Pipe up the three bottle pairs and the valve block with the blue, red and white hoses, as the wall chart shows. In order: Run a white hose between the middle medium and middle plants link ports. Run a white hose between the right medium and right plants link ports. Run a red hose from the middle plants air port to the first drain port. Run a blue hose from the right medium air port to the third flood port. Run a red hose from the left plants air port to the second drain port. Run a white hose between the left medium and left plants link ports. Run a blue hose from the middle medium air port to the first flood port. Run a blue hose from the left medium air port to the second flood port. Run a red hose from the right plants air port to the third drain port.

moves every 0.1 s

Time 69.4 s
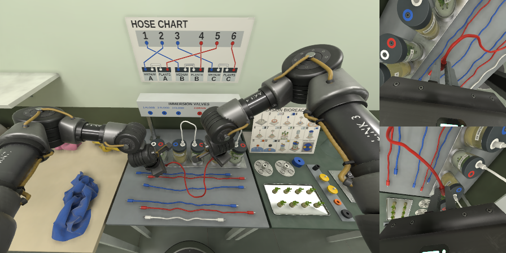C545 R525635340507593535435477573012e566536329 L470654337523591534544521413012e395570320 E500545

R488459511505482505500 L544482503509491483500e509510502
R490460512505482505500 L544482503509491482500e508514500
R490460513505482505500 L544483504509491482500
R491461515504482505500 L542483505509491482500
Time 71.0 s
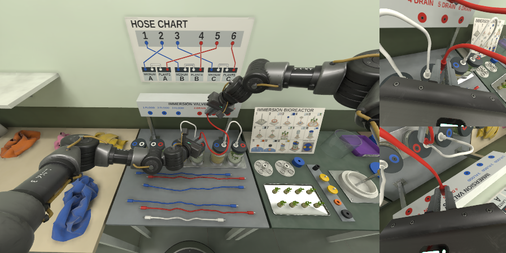C545 R518612386458582539412453502012e596536323 L511637368551538577583499445012e409595316 E500545

R479542506501499500500 L509505517
R481535505 L508511511
R485528508 L506517508
R491517511 L503518505
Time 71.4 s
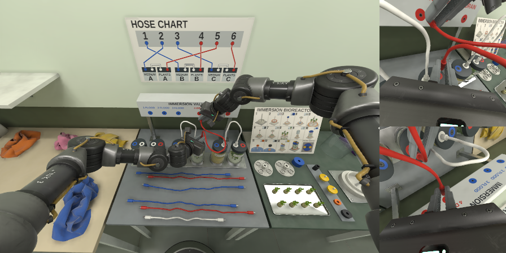C545 R511625389457582539412453501012e589546327 L514641373551538577583499445012e413597316 E500545

R495509510 L502515502
R498502506 L501508500
hold
hold
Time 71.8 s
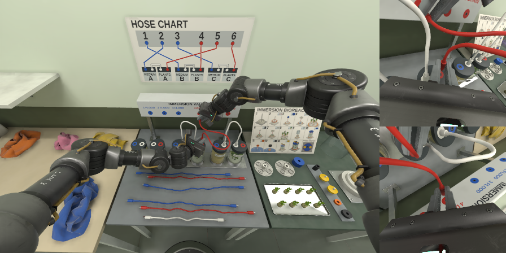C545 R511626392457582539412453501012e586548328 L514644373551538577583499445012e414599315 E500545

hold
R500500500
hold
hold
hold
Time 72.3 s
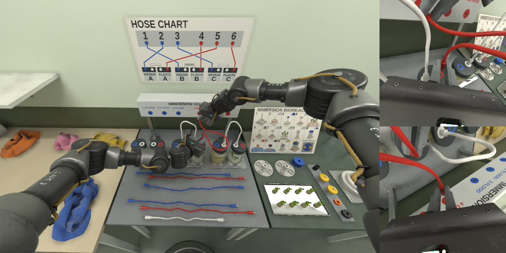C545 R511626392458582539412453501012e586548328 L514644373551538577583499445012e414599315 E500545

hold
hold
R500500505 L500504500
R501500511 L500508501
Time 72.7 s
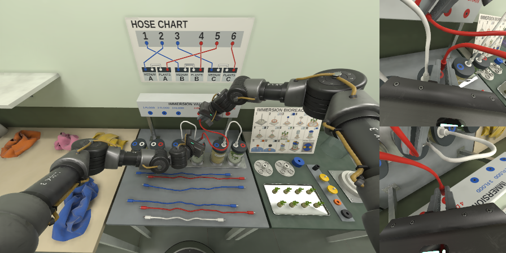C545 R511626393457582539412453501012e586548328 L514645373551538577583499445012e414599315 E500545

R501500513 L500511500e504503499
R500500512 L500510500
R499500510 L500509500
R500500509 L500509500
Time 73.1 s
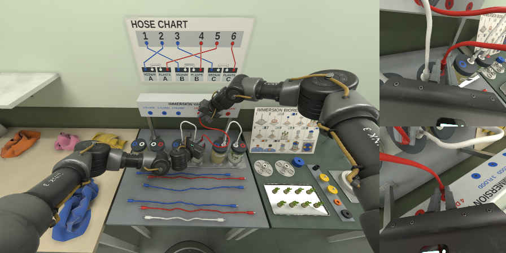C545 R511627397457582539412453501012e583549328 L514649373551538577583499445012e416601315 E500545

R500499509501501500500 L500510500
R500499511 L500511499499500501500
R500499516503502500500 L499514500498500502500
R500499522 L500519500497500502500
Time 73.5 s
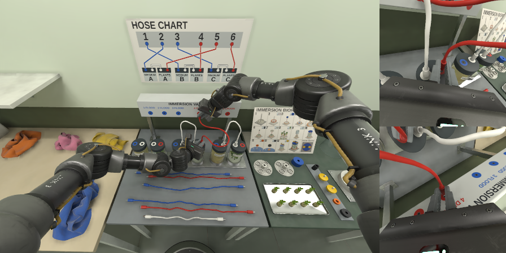C545 R511627399458582538411454501012e580550331 L514651375551538577584500445012e417603315 E500545

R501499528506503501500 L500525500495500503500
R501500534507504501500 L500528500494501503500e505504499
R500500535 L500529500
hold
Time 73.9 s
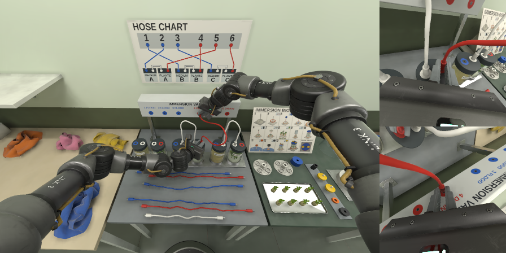C544 R511625405459582540411454502013e577550334 L514653377550537578584500446012e418604318 E500545

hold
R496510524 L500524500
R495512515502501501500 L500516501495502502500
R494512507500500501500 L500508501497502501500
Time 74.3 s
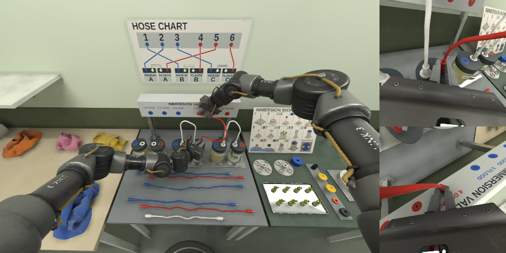C544 R512624405459581542411454501011e578549333 L514653376550538578584500446012e418604317 E500545

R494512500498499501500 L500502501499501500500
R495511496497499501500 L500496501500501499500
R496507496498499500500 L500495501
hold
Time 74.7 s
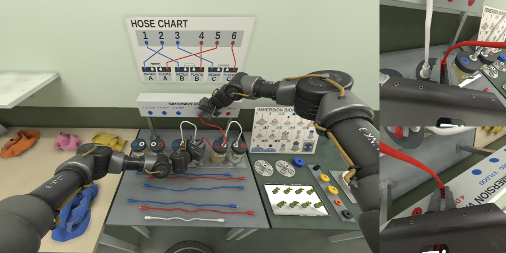C545 R511626400457582538412453501012e581549328 L514653372551538577583499445012e417603313 E500545

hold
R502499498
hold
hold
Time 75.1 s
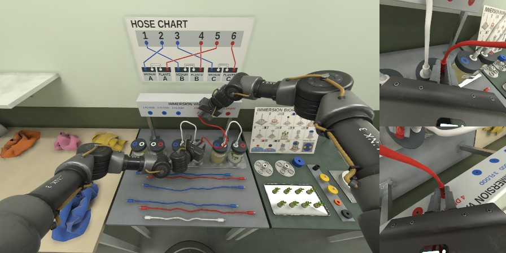C545 R511626400457582538412453501012e581549329 L514653373551539577583500445012e417603313 E500545

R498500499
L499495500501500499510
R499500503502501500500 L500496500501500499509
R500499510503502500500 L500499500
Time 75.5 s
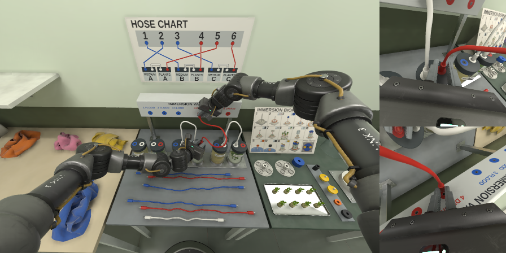C545 R511627400457582539412453501012e580550329 L514651373552538577583499445021e417603314 E500545

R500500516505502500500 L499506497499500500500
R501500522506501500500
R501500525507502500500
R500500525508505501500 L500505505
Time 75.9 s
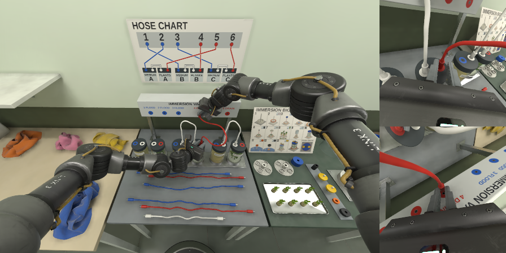C544 R511626404458581540411454499013e578551332 L514652374551538577583499445021e416604316 E500545

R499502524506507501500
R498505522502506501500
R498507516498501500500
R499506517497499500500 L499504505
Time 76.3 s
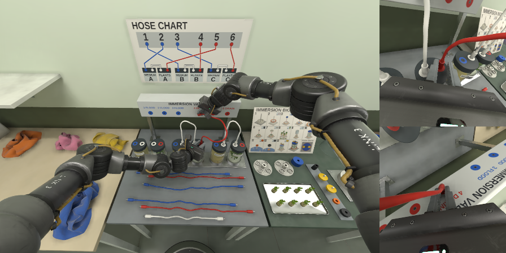C544 R511625405458580542412453502012e578551332 L514652374551538577583499445021e416604316 E500545

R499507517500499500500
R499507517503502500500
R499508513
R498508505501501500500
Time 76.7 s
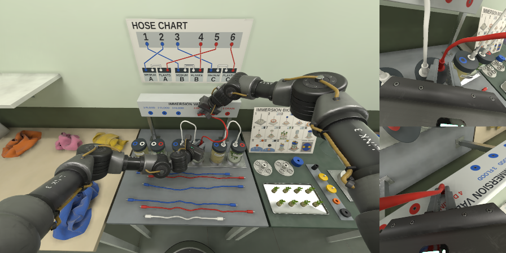C544 R511625405458580542412453501012e578551332 L514652374551538577583499445021e416604316 E500545

R498508498498499500500e503496499
R498507492496498500500e502495499 Le501497502
R499501490
R501496491 L501497499
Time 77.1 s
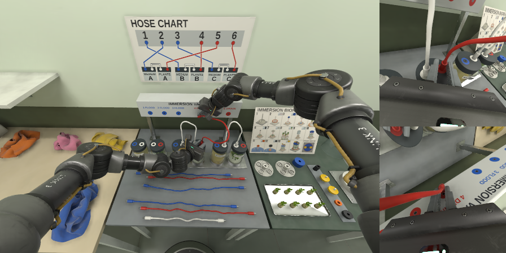C545 R511627400457582539412453501012e580549328 L514653373552539576583498445021e417603313 E500545

L500499498
R500499499
hold
hold
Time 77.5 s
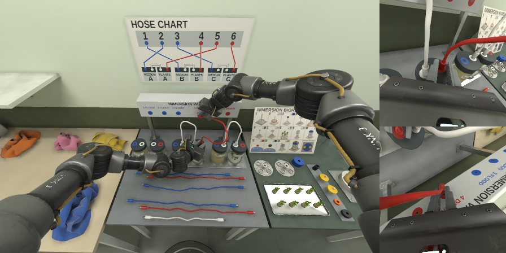C545 R511627400457582539412453501012e581549329 L514653373552539577583498445021e417603314 E500545

hold
hold
R500501494504502499500
R499502490507504499500
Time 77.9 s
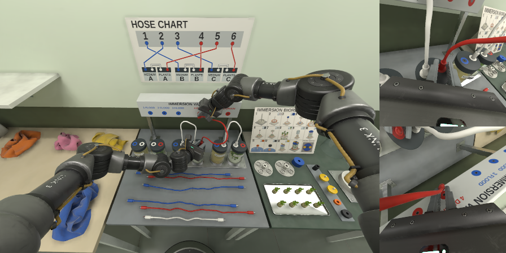C545 R511627400457581540412453501012e581549329 L514653373552538577583498445021e417603314 E500545

R499502487507504500500
R499500486
R500500487
R499500488
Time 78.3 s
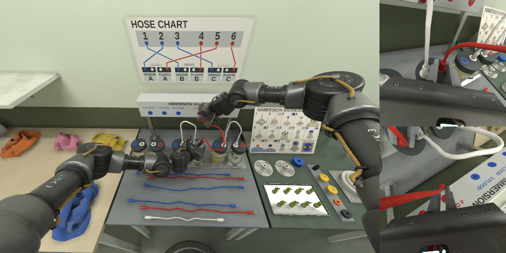C545 R511627394459578546412453501012e586549328 L514653373552538577583498445021e417603314 E500545

R499500492
R499500495
hold
hold
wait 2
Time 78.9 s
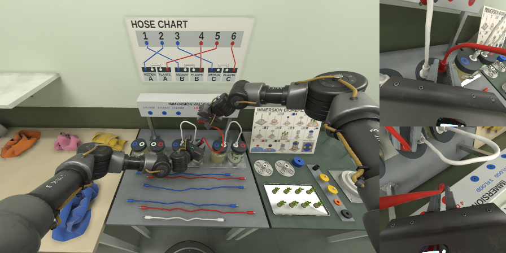C545 R510627392459579546412453501012e587549327 L514653373552539577583498445021e417603314 E500545

R500499504
R501499509
R501499511
R501500510
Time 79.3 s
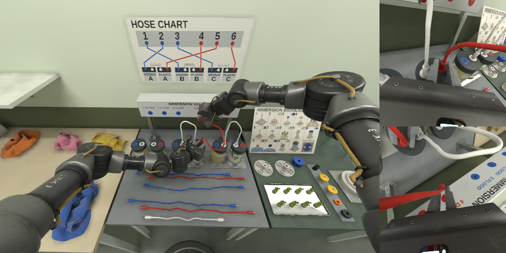C545 R511627395459579546412453501012e586549328 L514653373552538577583498445021e417603314 E500545

R500500509
R500500508
R500500507
R500500507
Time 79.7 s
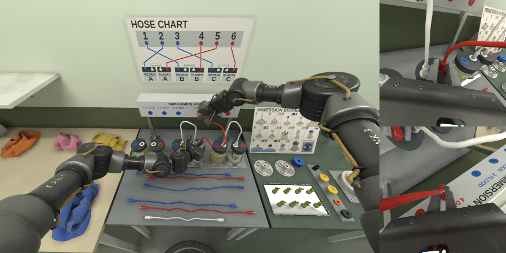C545 R511627398459579546412453501012e584550328 L514653373552538577583498445021e417603314 E500545

R500500508501501500500
R500500507
R500500505
hold
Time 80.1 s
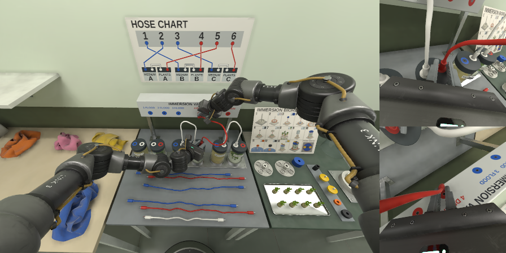C545 R511627401459578547412453502012e583551329 L514653373552539577583498445021e417603314 E500545

hold
hold
R500499505501500500500
R500499510502501500500
R500500515503502500500
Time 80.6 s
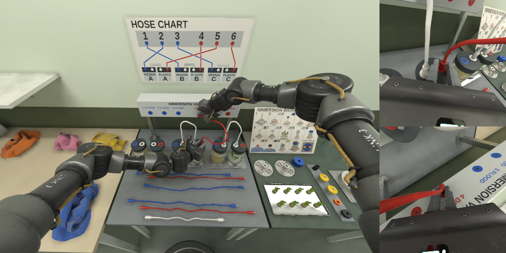C545 R511627402459578548412453501012e582551329 L514653373552538577583498445021e417603314 E500545

R500500516504502500500
R501499517
R501500516
hold
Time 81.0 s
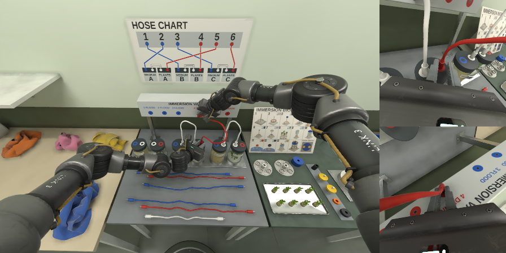C545 R511627405459578548412453501012e580552331 L514652374551538577583499445021e417603316 E500545

R501500515
R500500508502502500500
R500500501500501500500
R500500495498500500500
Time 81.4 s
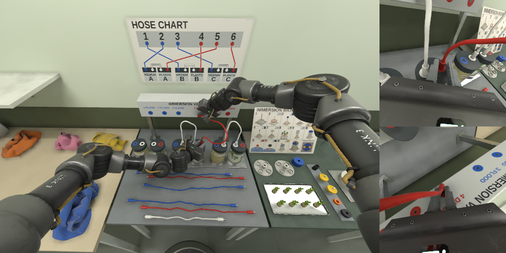C545 R511627403460578548412453501012e581551330 L514653373552538577583499445021e417603314 E500545

R500500489497499500500
R500500489
hold
R500499498500499500500
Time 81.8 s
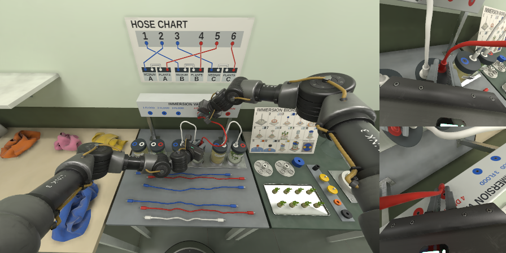C545 R511627400459579546412453502012e583550329 L514653373552538577583499445021e417603314 E500545

hold
hold
R500500500
hold
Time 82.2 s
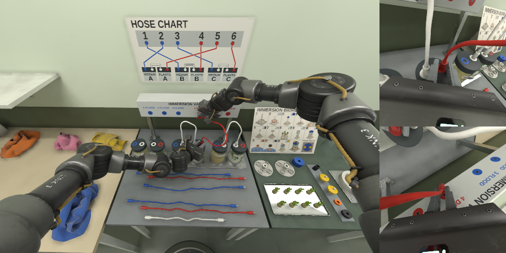C545 R511627399459579545411453501012e583550328 L514653373552539577583498445021e417603313 E500545

hold
R500499505502501500500
R500500512503502500500
R500501518505502500500
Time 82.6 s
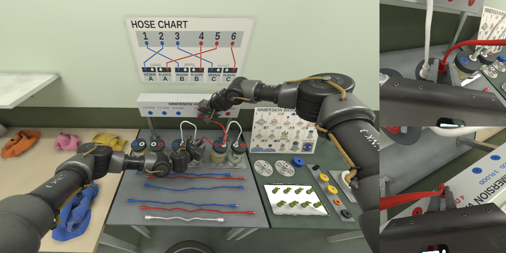C545 R511627402459578547412453501012e582551329 L514653373552538577583498445021e417603314 E500545

R500500518505500500500
R501499516506501500500
R500499516505504500500
R500499516503505501500
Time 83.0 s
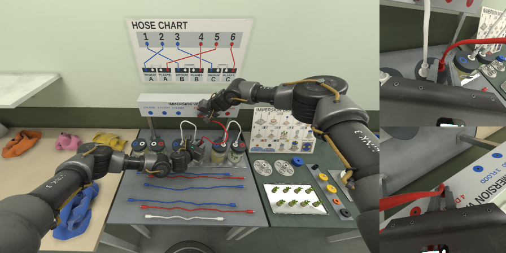C545 R511627405460577549411454500012e580553331 L514652374552538577583499445021e417603316 E500545

R500499516501505501500
R500498516500502501500
R501498516499500501500
R501498516502500501500
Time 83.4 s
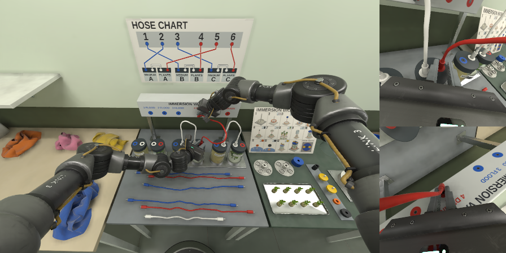C545 R511627404460579546411454502012e579552331 L514652374552538577583499445021e417603316 E500545

R500499516505502501500e500498500 L499503504
R500499511505503501500
R500499504502502501500
R500499497499500501500
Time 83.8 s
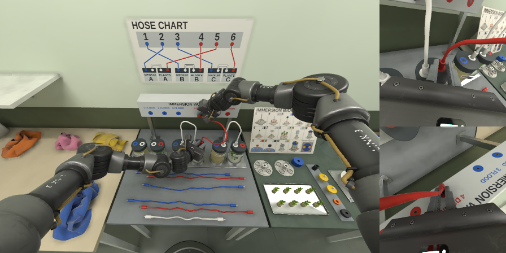C545 R511627404460578548412453501012e581551330 L514653373552538577583499445021e417603315 E500545

R500499491498499500500
R500499489498499500500
hold
hold
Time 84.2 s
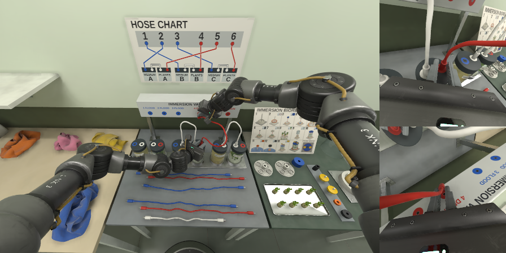C545 R511627400459579546412453501012e583550329 L514653373551538577583499445021e417603314 E500545

hold
hold
hold
R500500499
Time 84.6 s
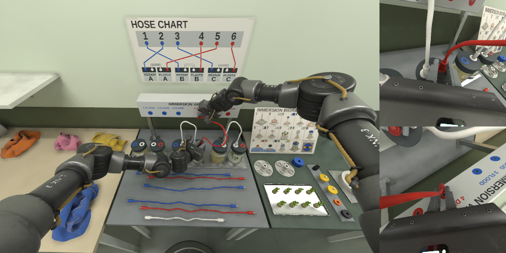C545 R511627400459579546412453501012e583550328 L514653373552539577583498445021e417603313 E500545

hold
R500499498499499500500
R500498496493496500500
R501497493487493500500
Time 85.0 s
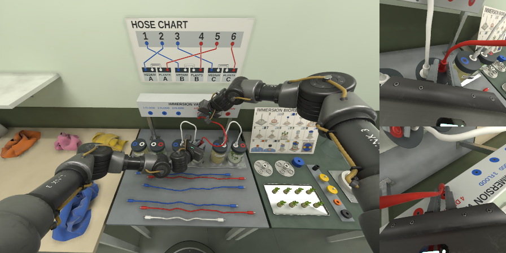C545 R511627399458580543412453501012e582550329 L514653373552538577583498445021e417603314 E500545

R501497490488494500500
R500498487
R500499486
R501499488
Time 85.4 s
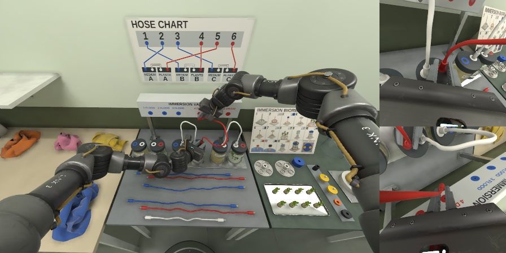C545 R511626395456584532412453501012e582548329 L514653373552538577583498445021e417603314 E500545

R501500492
R500500496
hold
R499500499
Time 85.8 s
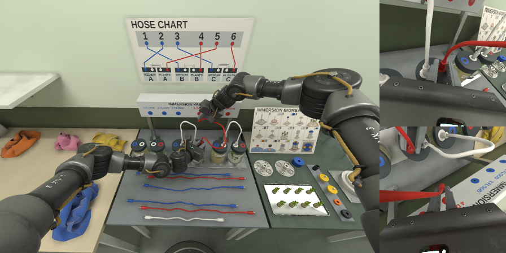C545 R511626393456584532412453501012e583548328 L514653373552539577583498445021e417603314 E500545

hold
hold
hold
hold
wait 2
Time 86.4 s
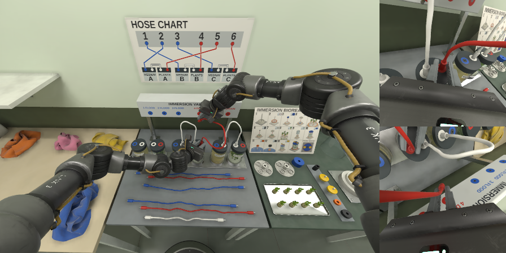C545 R511626392456584532412453501012e583548328 L514653373552539577583498445021e417603314 E500545

R500500505
R501500509
R500500512
R500500511
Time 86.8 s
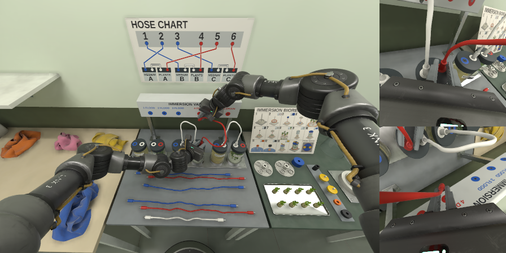C545 R511626395456584532412453501012e582548329 L514653373552538577583498445021e417603314 E500545

R499500509
R500500508
R501499507
R500499507
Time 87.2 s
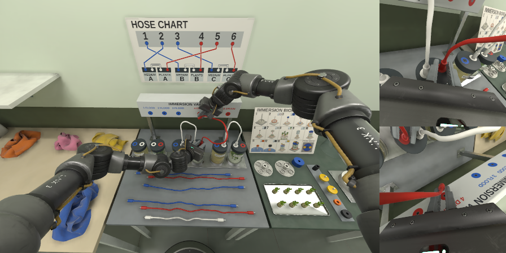C545 R511626399456584532412453501012e579549329 L514653373552538577583498445021e417603314 E500545

R500500508501501500500
R500500507
R500500505
hold
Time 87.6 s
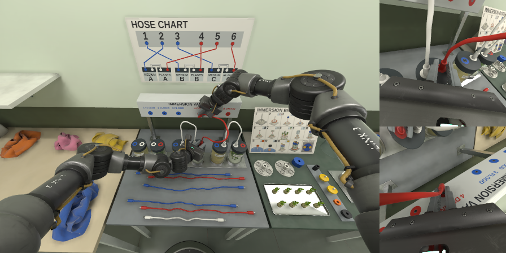C545 R511626401456584533412453502012e577549329 L514653373552539577583498445021e417603314 E500545

R500500500
hold
hold
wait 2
R500500505501500500500
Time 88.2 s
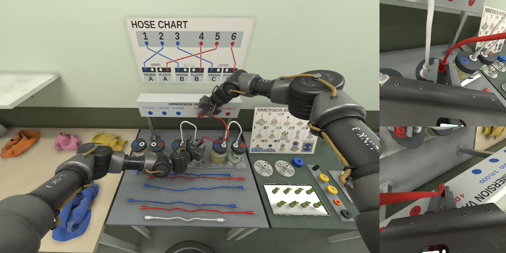C545 R511626401456584533412453502012e577549330 L514653373552539577583498445021e417603314 E500545

R500500510502501500500
R500500514503501500500
R500500518504502500500
R501500519
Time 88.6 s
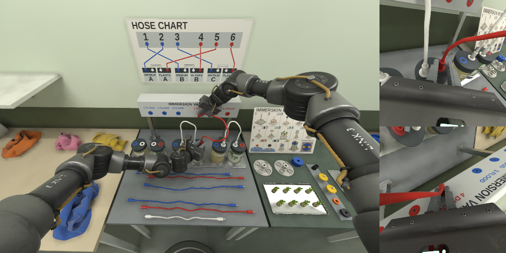C545 R511627405456584533412453501012e574551332 L514653374551538577583499445021e417603316 E500545

R501500519504503500500
hold
R500500518
R500500512502502500500
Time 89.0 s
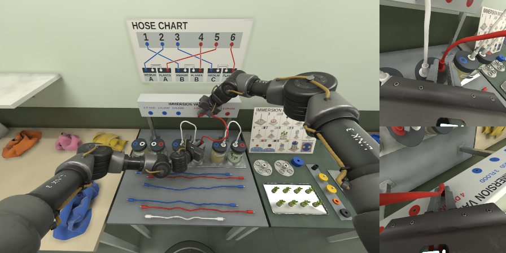C545 R511627405456584533412453501012e574551332 L514653374552538577583499445021e417603316 E500545

R500499504500501500500
R500499498499500500500
R500499493498499500500
R500499492 L501500500
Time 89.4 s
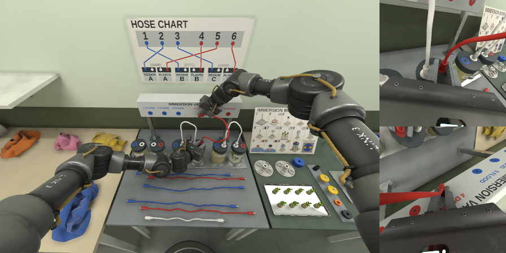C545 R511627401456584531411454501012e576549329 L514654373552539576583498445021e417603313 E500545

R500499493
R499499497 L500499499
hold
hold
